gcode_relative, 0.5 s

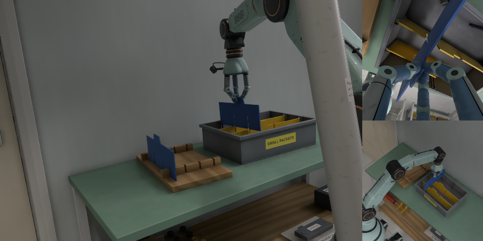R 544 -157 199, -5 1 -100, -8 -100 -1, 0, tips 0 -9 146, 6 5 145, -5 4 145. Base. Camera -343 621 382, 84 -50 -21, -53 -85 -8

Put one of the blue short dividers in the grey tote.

G91 G1 X-6.9 Y0.0 Z-15.8 A-0.1 B-2.6 C0.0 S32.0
